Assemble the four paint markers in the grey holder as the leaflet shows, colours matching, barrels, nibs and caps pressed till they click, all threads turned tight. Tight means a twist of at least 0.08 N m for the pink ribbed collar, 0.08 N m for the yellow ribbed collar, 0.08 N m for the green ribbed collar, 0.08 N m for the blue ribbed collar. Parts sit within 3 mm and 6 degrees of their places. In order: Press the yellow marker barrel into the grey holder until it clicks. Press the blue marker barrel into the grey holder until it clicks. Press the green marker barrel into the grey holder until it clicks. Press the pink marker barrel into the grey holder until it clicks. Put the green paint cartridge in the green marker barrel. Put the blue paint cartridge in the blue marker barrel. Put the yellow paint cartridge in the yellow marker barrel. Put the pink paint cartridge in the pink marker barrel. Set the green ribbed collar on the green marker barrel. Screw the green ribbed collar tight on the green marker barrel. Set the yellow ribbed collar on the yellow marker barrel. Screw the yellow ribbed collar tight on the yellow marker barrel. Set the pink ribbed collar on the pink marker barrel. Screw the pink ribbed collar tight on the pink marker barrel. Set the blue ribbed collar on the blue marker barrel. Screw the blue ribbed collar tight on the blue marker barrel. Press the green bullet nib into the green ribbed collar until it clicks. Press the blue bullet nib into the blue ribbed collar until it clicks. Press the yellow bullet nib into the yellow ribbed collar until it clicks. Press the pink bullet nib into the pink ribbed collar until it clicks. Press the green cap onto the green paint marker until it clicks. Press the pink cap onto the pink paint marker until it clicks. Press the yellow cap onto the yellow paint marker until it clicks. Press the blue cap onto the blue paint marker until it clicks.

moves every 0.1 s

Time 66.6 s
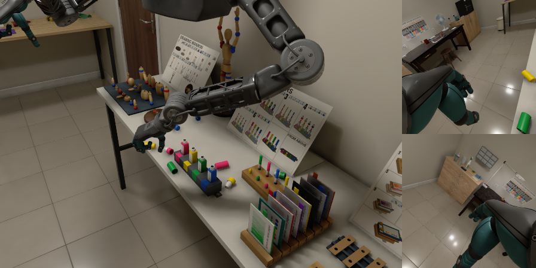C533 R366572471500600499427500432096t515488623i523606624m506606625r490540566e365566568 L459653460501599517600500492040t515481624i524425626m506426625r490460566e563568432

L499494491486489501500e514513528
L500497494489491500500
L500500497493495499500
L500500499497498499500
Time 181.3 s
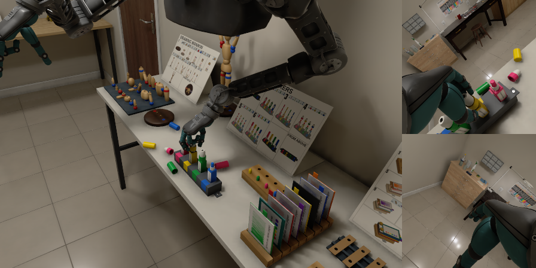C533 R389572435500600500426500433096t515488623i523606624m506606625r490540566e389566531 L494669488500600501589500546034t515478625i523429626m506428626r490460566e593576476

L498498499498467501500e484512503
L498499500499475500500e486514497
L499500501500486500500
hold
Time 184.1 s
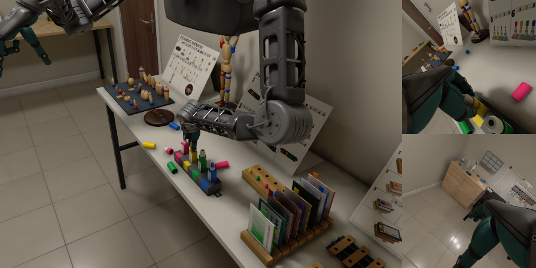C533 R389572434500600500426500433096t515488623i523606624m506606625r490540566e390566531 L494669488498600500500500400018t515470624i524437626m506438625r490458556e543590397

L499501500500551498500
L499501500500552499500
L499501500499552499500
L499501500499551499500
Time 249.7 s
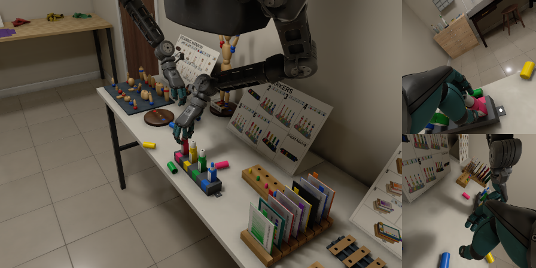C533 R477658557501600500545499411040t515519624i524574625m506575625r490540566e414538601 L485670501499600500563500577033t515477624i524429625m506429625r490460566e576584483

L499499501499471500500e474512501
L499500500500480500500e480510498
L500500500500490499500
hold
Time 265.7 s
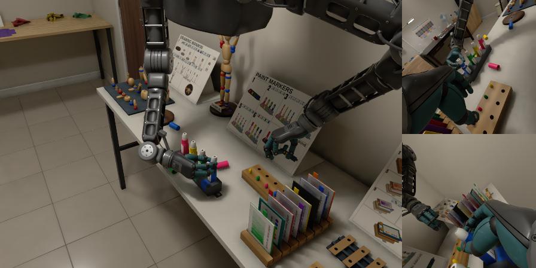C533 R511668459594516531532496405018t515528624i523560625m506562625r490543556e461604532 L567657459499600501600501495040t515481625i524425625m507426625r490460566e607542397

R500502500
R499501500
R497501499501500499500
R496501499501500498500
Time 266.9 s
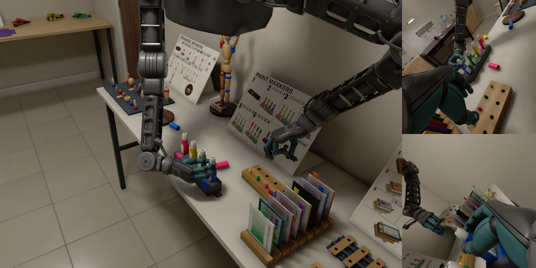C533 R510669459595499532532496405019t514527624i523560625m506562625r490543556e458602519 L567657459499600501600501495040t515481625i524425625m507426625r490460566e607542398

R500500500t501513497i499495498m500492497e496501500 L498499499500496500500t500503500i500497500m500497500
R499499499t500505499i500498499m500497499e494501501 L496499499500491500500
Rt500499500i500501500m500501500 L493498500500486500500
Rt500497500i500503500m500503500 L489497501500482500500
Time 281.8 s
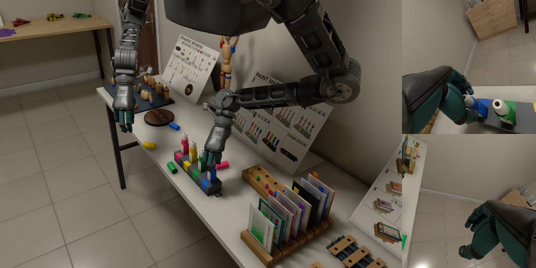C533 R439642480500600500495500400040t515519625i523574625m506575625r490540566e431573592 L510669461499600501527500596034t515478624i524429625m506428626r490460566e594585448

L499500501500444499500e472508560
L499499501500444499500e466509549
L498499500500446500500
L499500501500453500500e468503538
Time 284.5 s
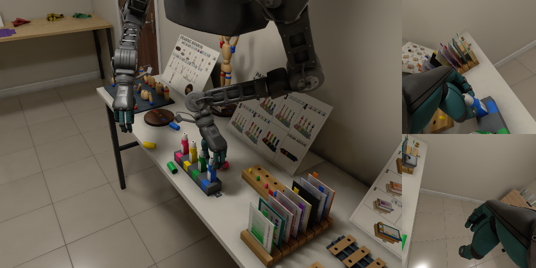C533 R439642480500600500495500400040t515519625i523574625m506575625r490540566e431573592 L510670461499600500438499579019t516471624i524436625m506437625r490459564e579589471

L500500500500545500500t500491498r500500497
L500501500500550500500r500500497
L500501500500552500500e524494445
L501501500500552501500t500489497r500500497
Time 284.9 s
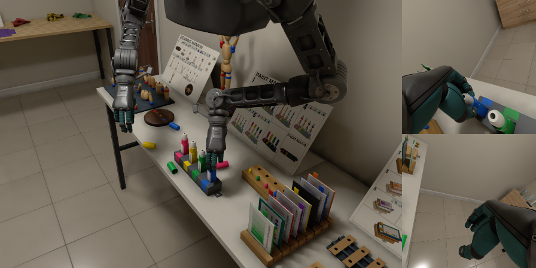C533 R439642480500600500495500400040t515519625i523574625m506575625r490540566e431573592 L510670461500600500517500599019t516471624i524437625m506437625r490459560e589588451

L501501500501552501500t500488497i499507498m500506498
L501501500501552500500t500486496r500499497
L500501500500552500500t500485496i499508498m499507498e506485440
L500501500500552500500
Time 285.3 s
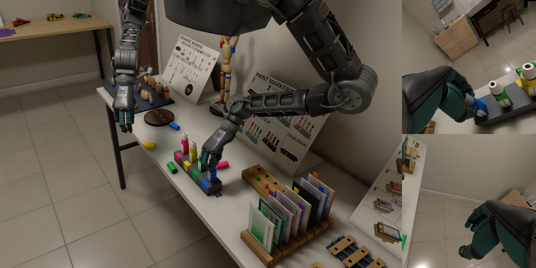C533 R439642480500600500495500400040t515519625i523574625m506575625r490540566e431573592 L511670461500600499582501557018t516470624i524437625m506437625r490459557e594582426

L500501499501552500500t500486496r499499499
L500501499501552500500
L500501499501551500500e484484451
L499501499501548500500
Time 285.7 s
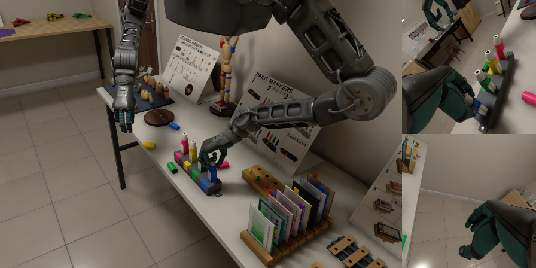C533 R439642480500600500495500400040t515519625i523574625m506575625r490540566e431573592 L511670461500600499598500482018t516470624i524437625m505437625r489458556e591574403

L499501499501543500500
L499501499501538499500
L499501499501532499500
L499501499501525499500
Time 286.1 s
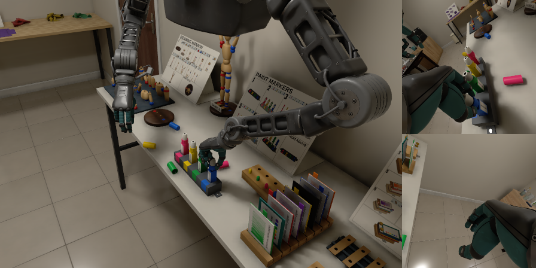C533 R439642480500600500495500400040t515519625i523574625m506575625r490540566e432573592 L511670461499600500575501434018t516470624i524437625m505437625r489458556e577571388

L499501500501516499500
hold
hold
Lt499487496r500499499
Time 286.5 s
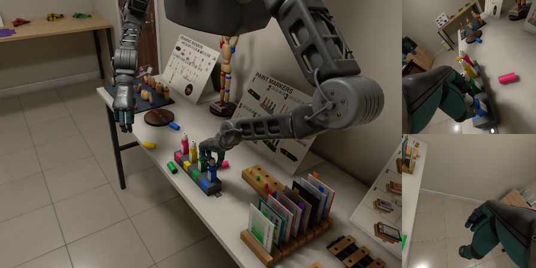C533 R439642480500600500495500400040t515519625i523574625m506575625r490540566e431573592 L511670461500600500568500427018t516470624i524437625m505438625r489458556e571570383

L499500500500503500500t499494499i499504499m500503499
L499499500500504500500t500501500i500499500m500499500r500501500
L499499500500496500500t500502500i500497500m500498500r500501501
L500499501500485500500t500504500i500496500m500496500
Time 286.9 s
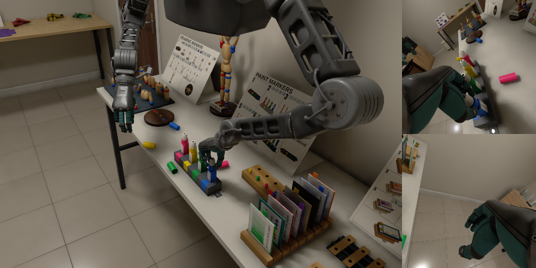C533 R439642480500600500495500400040t515519625i523574625m506575625r490540566e431573592 L511670461500600500571500429022t516473624i524435625m505436625r489458556e571570383

L501499501500476500500t500506500i500493500m500492500r500501503
L500499500500471500500t500506500r500501505
L500499500500467500500t500503500i500497500m501496500r501502506e535505535
L500499500500462501500r501501506
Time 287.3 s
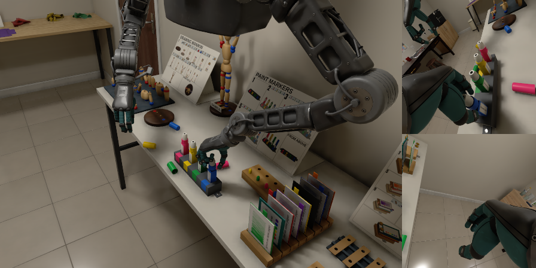C533 R439642480501600500495500400040t515519625i523574625m506575625r490540566e431573592 L511669461500600501595500468034t515478624i524429625m506429625r490460562e586572396

L499499501499459501500e526509541
L500499501499454500500r500500503
L498499500499447501500
L499499501499444501500e510518560
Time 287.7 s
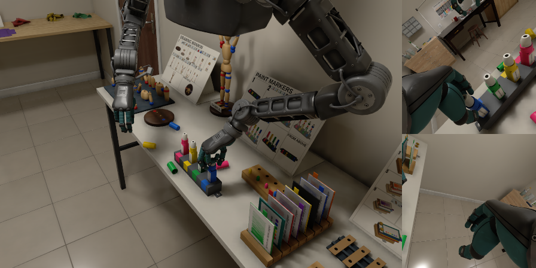C533 R439642480501600500495500400040t515519625i523574625m506575625r490540566e431573592 L511669461500600501592500539034t515478624i524429625m506429625r490460566e596577416

L499499501499443500500
L499500500499443500500
L499500501499443500500e488516566
L499500501499443500500
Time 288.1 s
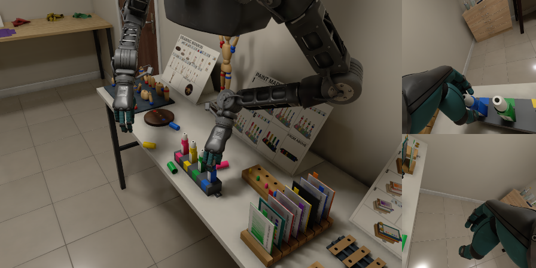C533 R439642480500600500495500400040t515519625i523574625m506575625r490540566e431573592 L510669461499600501531499595034t515478624i524429625m506429625r490460566e595584443

L498499500499443500500
L500500500499443499500e470508558
L499500500500444499500e466508547
L498499500500448500500
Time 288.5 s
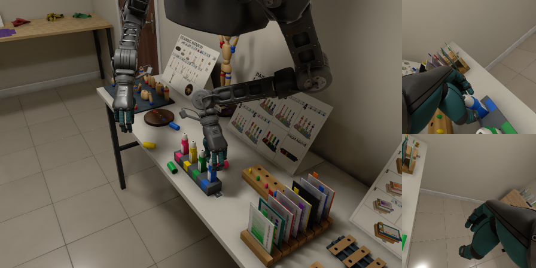C533 R439642480500600500495500400040t515519625i523574625m506575625r490540566e431573592 L510669460499600500450499587034t515478624i524429625m506429625r490460566e583588467

L499499500500455499500
L500500501500465499500e475500526
L499500500499474500500e482502512
L500500499499485500500
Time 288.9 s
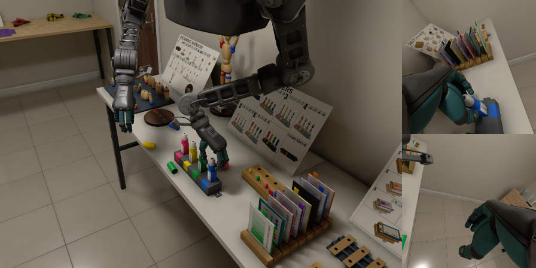C533 R439642480500600500495500400040t515519625i523574625m506575625r490540566e431573592 L510669460499600499415499553034t515478624i524429625m506429625r490460566e573588479

R500500500 L500500500500494500500
hold
hold
L499501500500507500500t500498500i500502500m500502500e504503491
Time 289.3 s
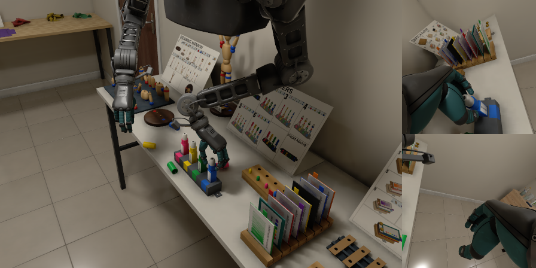C533 R439642480500600500495500400040t515519625i523574625m506575625r490540566e431573592 L510669460499600500414499552034t515478624i524429625m506429625r490460566e572588480

L499502500500513500500t500496500i500505500m500505500
L501502499500510499500
Lt499496500i500505500m500505500
Li500505500m500505500
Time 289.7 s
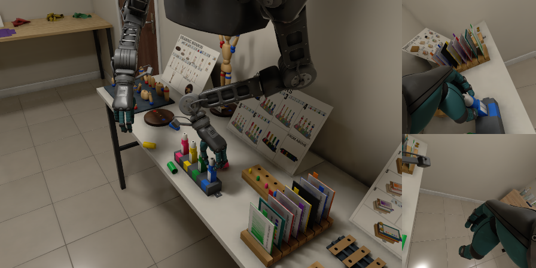C533 R439642480500600500495500400040t515519625i523574625m506575625r490540566e431573592 L510670460500600500421500561024t515473624i524435625m506434625r490460566e574589476

L500500500500501501500t500497500i500505500m500505500
L500500500500508501500t500497500i500503500m500501500
L499500501500517500500i499502499m500502499
L499501501500528500500t501491498i499505498m500504498r500500498
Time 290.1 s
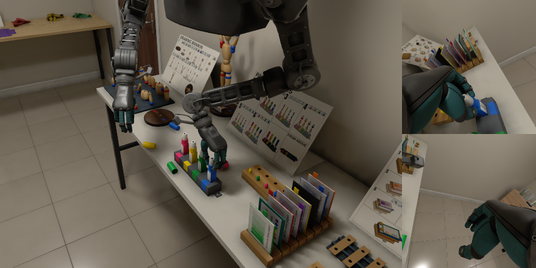C533 R439642480500600500495500400040t515519625i523574625m506575625r490540566e431573592 L510670461499600500433500575020t515472624i524437625m506436625r490460566e577589474

L500501500500537500500t501486496i498508498m499508497r500500497
L501501500500544500500t501485496i499508498m499508497e526500459
L500501500500549500500t500484495i499509497m500509497r500500497
L500501500501552500500r500500497
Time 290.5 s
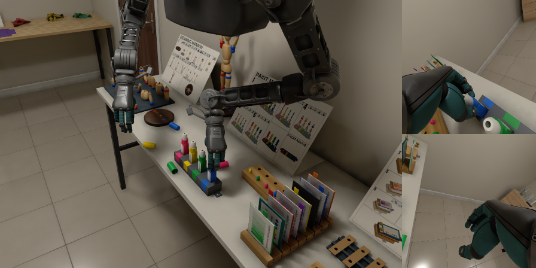C533 R439642480500600500495500400040t515519625i523574625m506575625r490540566e431573592 L510670461500600500497500600017t516471624i524438625m506438625r490460562e587589457

L500501500501553500500e521491442
L501501500500552500500r500500497
L501501500500552501500
L501501500501552500500i498508498r500499497
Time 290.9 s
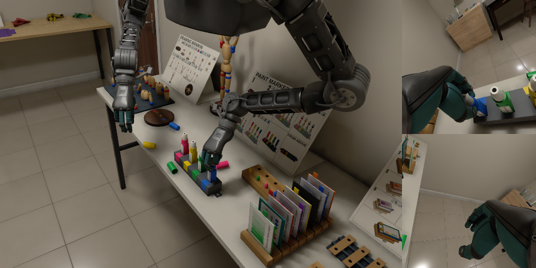C533 R439642480500600500495500400040t515519625i523574625m506575625r490540566e431573592 L511670461500600499570501572017t515471624i524438625m507438625r490460559e594584432

L500501499501552500500e500483440
L500501499501552500500
L500501499501552500500r500499499
L500501499501551500500
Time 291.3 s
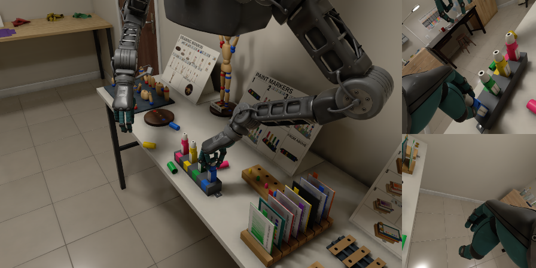C533 R439642480500600500495500400040t515519625i523574625m506575625r490540566e431573592 L511670461500600499600500501018t515471624i524438625m507438625r490458557e592576409

L500501499501549500500e476487453
L500501499501544500500r500499499
L499501499501539499500e468492464
L499501499501532499500e471495473
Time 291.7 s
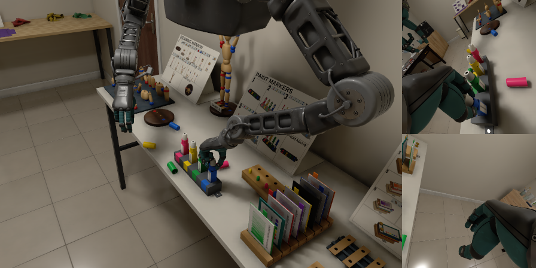C533 R439642480500600500495500400040t515519625i523574625m506575625r490540566e431573592 L511670461499600499580500441018t516471624i524438625m507438625r490457556e581572391

L499501499501525499500
L499501500501515499500
hold
L500501500
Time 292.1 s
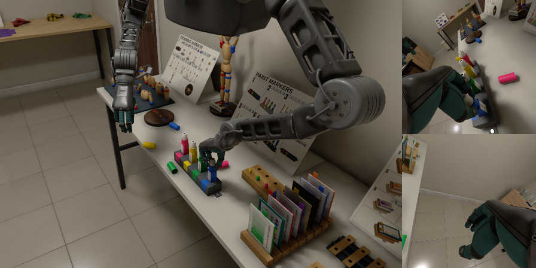C533 R439642480500600500495500400040t515519625i523574625m506575625r490540566e431573592 L511670461500600501568501427018t515471624i524438625m507438625r490457556e572570384

L500501500500500500500
hold
Lt499486496i499508498m499507498
L499500500500502500500t500494498i499503499m500503499
L499500500500505500500t500501500i500499500m500499500
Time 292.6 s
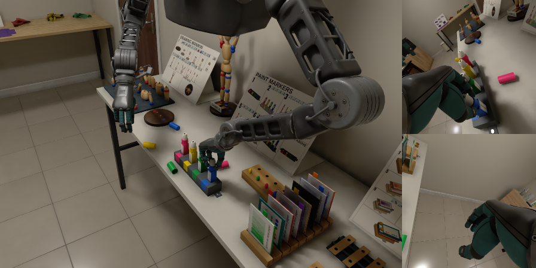C533 R439642480500600500495500400040t515519625i523574625m506575625r490540566e431573592 L511670461499600501566501425019t515471624i524438626m506437625r490457556e572570384

L499500500500498500500t500503500i500497500m501498500
L499499500500487500500t500504500i500496500m500495500
L501499501500477500500t500507500i500491500m500491500r500501503e531504523
L501499500500470500500t500505500i500493500m500493500r500501505e533504528
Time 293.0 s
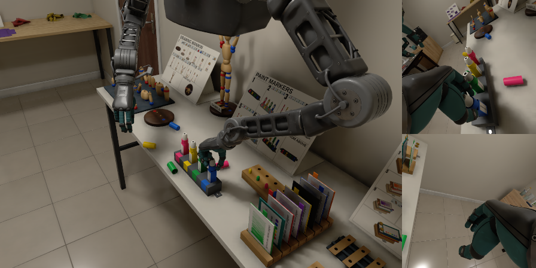C533 R439642480501600500495500400040t515519625i523574625m506575625r490540566e431573592 L511670461500600501582501443032t515477624i524431626m507430625r490458557e578571388

L500499500500464500500t500502500r500501505
L500499500499460500500r500501506e533507540
L500499501499458500500r500501505
L498498500499454501500r500501504
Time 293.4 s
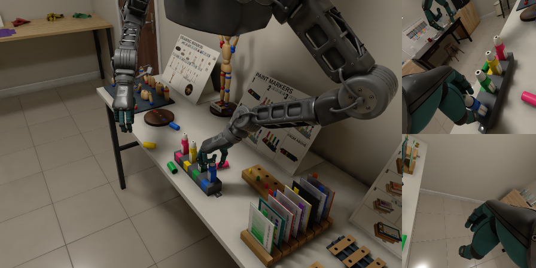C533 R439642480501600500495500400040t515519625i523574625m506575625r490540566e431573592 L511669461501600501600499499035t515478624i524428626m507428625r490459564e592574404

L499499501499448501500e516515553
L499500501499444501500r500500501
L498500500499443501500
L499500501499443500500e495518565
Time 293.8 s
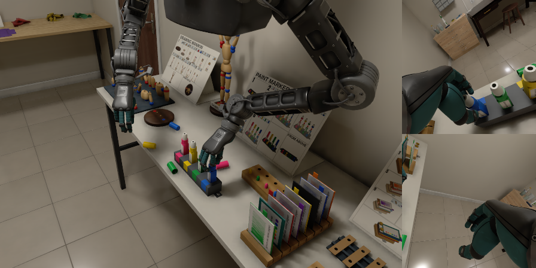C533 R439642480501600500495500400040t515519625i523574625m506575625r490540566e431573592 L511669461499600501568500573035t515478624i524428626m507428625r490460566e597581429

L499500501499443500500
L498499500499443500500
L499499501500443499500
L499500501500443499500e470509557
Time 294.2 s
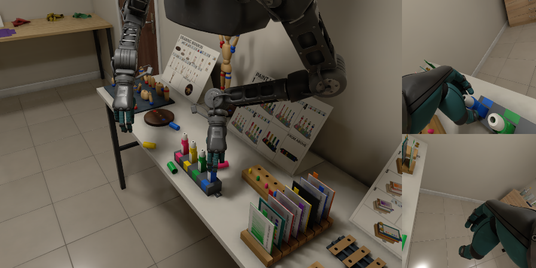C533 R439642480500600500495500400040t515519625i523574625m506575625r490540566e431573592 L510669461499600501489499599035t515478624i524428626m507428625r490460566e590586457

L499500500499444499500e465509546
L499500500499448499500
L499500501500455500500
L499500501500465500500e476500526
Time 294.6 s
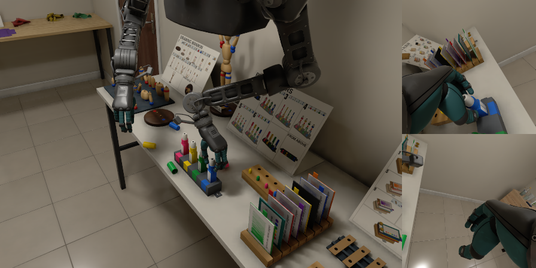C533 R439642480500600500495500400040t515519625i523574625m506575625r490540566e431573592 L510670460499600500425499567035t515478624i524428626m507428625r490460566e577588476

L499499500500474499500e482503513
L499499499500485499500
L499500500500494500500
hold
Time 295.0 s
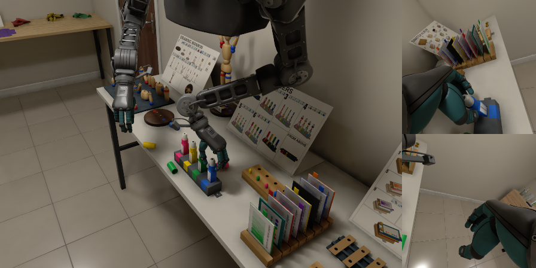C533 R439642480500600500495500400040t515519625i523574625m506575625r490540566e431573592 L510670460499600500414500551035t515478624i524428626m507428625r490460566e572588480

hold
L500501500500507500500t500499501i499503500m500503500e505502491
L500502500500513500500t500496501i499506500m500505500
L501502500500510500500t500496500i500506500m500505500
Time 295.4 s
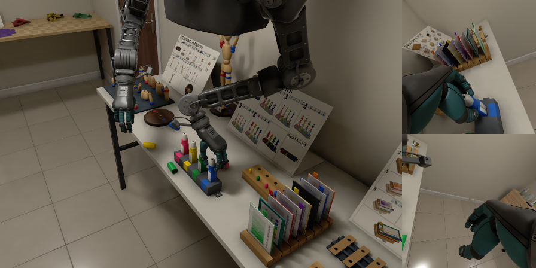C533 R439642480500600500495500400040t515519625i523574625m506575625r490540566e431573592 L510670460500600500420500560029t515476625i523432626m507432625r490460566e574589477

L500501501t500494500i500506500m500506500
Lt500494500i500506500m500506500
L499500500500501500500i500501500m500506500
L499500500500508500500t500499499i500502499m499501499
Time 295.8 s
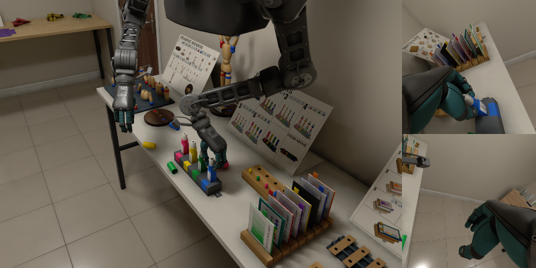C533 R439642480500600500495500400040t515519625i523574625m506575625r490540566e431573592 L510670460500600500422500563021t515472625i524435626m507436626r490460566e574589476

L499500500500517500500t500492497i499505498m499504498r500500499
L500501500500528501500t501486496i499509498m499507497r500500497
L500501500500536501500t501483495i499509498m500508497
L500500500500544500500i499509497r500500497e525500459
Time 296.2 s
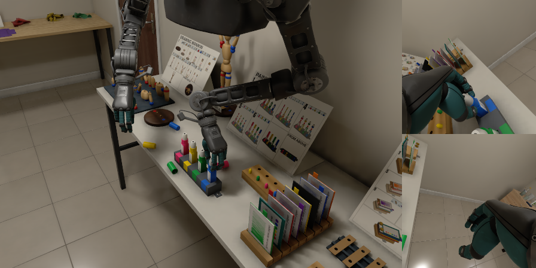C533 R439642480501600500495500400040t515519625i523574625m506575625r490540566e431573592 L510670461499600500459500591018t516470624i524437626m506437625r490460563e581589467

L500501500500550500500t500483495i498509497m500508497r500500497
L500501500501552500500t500484495
L501501500501552500500r500500497
L501501500500552500500e516489440
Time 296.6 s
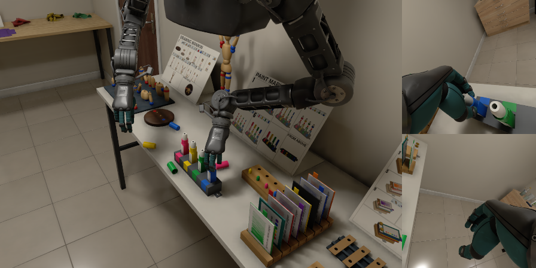C533 R439642480500600500495500400040t515519625i523574625m506575625r490540566e431573592 L510670461500600500536500593018t516470624i523437625m506437625r490459559e591587445

L501501500500553500500r500499497
L500501499501553500500
L500501499501552500500
L500501499501552501500r500499499e495482444
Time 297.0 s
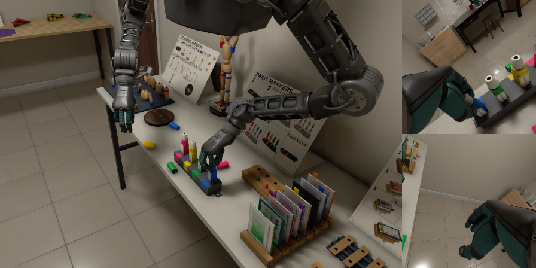C533 R439642480500600500495500400040t515519625i523574625m506575625r490540566e431573592 L511670461500600500592500539018t516470624i523437625m506437625r490458557e594580420

L500501499501552501500
L500501499501550500500
L500501499501548500500
L499501499501544500500e469490456
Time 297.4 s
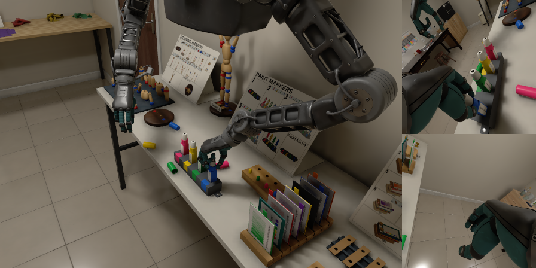C533 R439642480500600500495500400040t515519625i523574625m506575625r490540566e431573592 L511670461499600500594501465018t516470624i523437625m506437625r490458556e588573399

L499501499501539499500
L499501499501532499500e466494469
L499501499501524500500
L499501500500515500500
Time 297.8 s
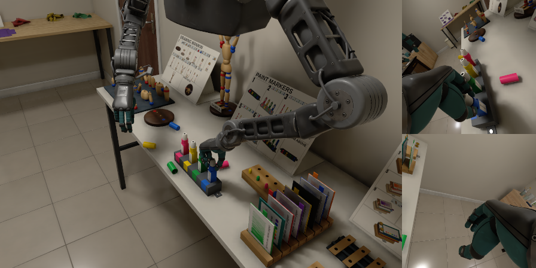C533 R439642480500600500495500400040t515519625i523574625m506575625r490540566e431573592 L511671461499600500570501429018t516470624i523437625m506437625r490458556e574570385

L499501500500506499500
L499501500
Lt499484495r500499499
L499500500500500500500m500507497
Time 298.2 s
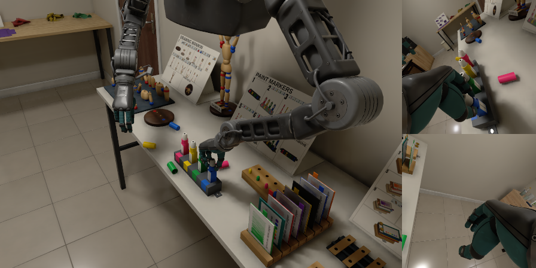C533 R439642480500600500495500400040t515519625i523574625m506575625r490540566e431573592 L511671461500600501568501427018t516470624i523437625m506437625r490457556e571570383

L499500500500502500500t499493498i500504499m500503499
L499500500500505500500t501500500i500499500m500499500r500501501
L499499500500499500500t500502500i500497500m500498500
L499499500500488500500t500504500i499496500m500496500
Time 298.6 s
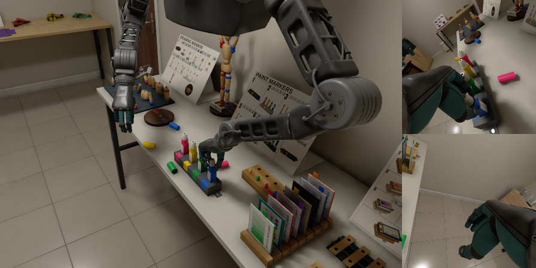C533 R439642480500600500495500400040t515519625i523574625m506575625r490540566e431573592 L511670461500600500569501427022t516472624i524435625m506435625r490458557e570570383

L501499501500477500500t499507500i500493500m500492500r500501503e530505521
L501499501500469500500r500501505e533505526
L500499500500463500500t500503500m500496500r500501505
L500499500500459500500r500501506
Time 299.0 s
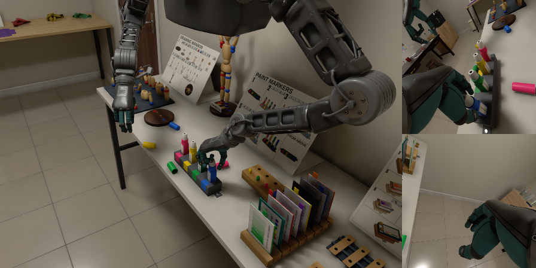C533 R439642480501600500495500400040t515519625i523574625m506575625r490540566e431573592 L511670461501600501595500468034t515478624i524429625m506428625r490459562e584572394

L500499501499457501500e526510540
L499499500499452501500
L498499500499447501500r500500501
L500500501499444500500r500500501
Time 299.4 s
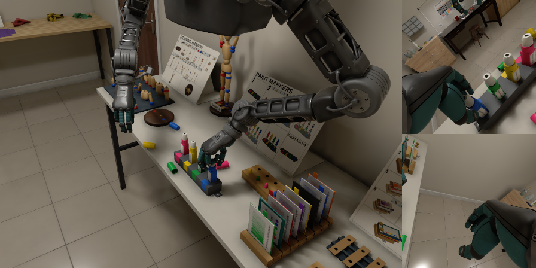C533 R439642480501600500495500400040t515519625i523574625m506575625r490540566e431573592 L511670461500600501592500540035t515478624i524429625m506428625r490460565e593578413

L499500501499443500500e501521560
L499499500499443500500
L499499500499443500500
L500500501499443499500e483515564
